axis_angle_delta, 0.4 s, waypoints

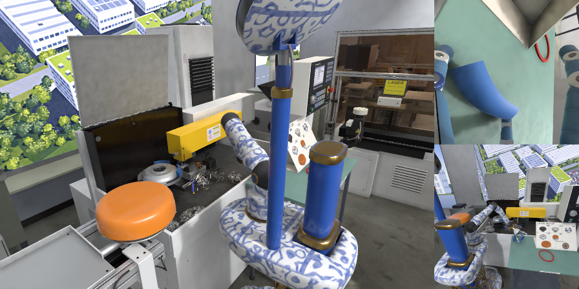R 287 -516 170, -39 -75 -53, -89 15 43, 142, tips 0 -82 147, 71 41 147, -71 41 147. Base. Camera -376 817 947, 59 -71 -38, -78 -63 -4

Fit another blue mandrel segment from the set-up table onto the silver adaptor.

position: 0.0 0.0 0.1; rotation: -0.15 -0.34 0.93 0.1; gripper: 12.6; thumb: 0.0 1.3 0.0; index: -1.0 -0.6 0.0; middle: 1.1 -0.6 0.0
base: 0.0 0.0 0.0
